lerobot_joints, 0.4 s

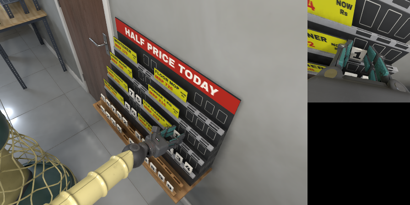R joints 95 23 67 87 4 12 97, 944 147 221, 62 71 -34, 76 -65 1, 44. Torso joints 656. Base. Camera 939 -359 989, -11 66 -74, 99 17 -1
{"j1.pos": 94.9, "j2.pos": 23.3, "j3.pos": 66.6, "j4.pos": 87.5, "j5.pos": 3.5, "j6.pos": 12.4, "j7.pos": 96.5, "grip.pos": 39, "t1.pos": 655.9, "forward.pos": 0.0, "left.pos": 0.0, "turn_left.pos": 0.0}

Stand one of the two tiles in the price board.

{"j1.pos": 95.3, "j2.pos": 24.4, "j3.pos": 66.6, "j4.pos": 89.0, "j5.pos": 3.5, "j6.pos": 12.8, "j7.pos": 96.4, "grip.pos": 39, "t1.pos": 655.9, "forward.pos": 0.0, "left.pos": 0.0, "turn_left.pos": 0.0}
